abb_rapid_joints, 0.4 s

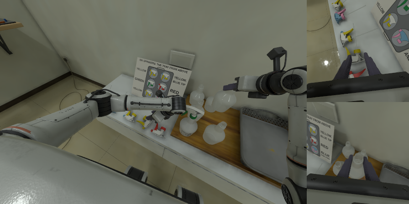R joints 41 22 -18 110 27 -96 16, 614 -203 679, 69 14 -71, 19 -98 0, 37. L joints 61 14 -84 86 39 -114 138, 481 157 469, 20 54 -81, 94 -34 1, 44. Torso joints 29. Base. Camera 145 25 996, 63 22 -74, 32 -95 0
T_ROB_R: MoveAbsJ [41.2,21.7,-17.5,109.6,27.1,-95.6,16.3], vmax, fine, tool0;
T_ROB_R: g_MoveTo 36.6;
T_ROB_L: MoveAbsJ [61.0,13.7,-84.2,86.1,38.6,-113.9,137.7], vmax, fine, tool0;
T_ROB_L: g_MoveTo 43.7;
Set_torso [28.7];
Set_base [0.0,0.0,0.0];

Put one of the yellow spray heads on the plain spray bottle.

T_ROB_R: MoveAbsJ [41.2,21.7,-17.5,109.6,27.2,-95.7,16.3], vmax, fine, tool0;
T_ROB_R: g_MoveTo 30.6;
T_ROB_L: MoveAbsJ [61.7,15.2,-87.8,84.1,40.4,-109.0,138.1], vmax, fine, tool0;
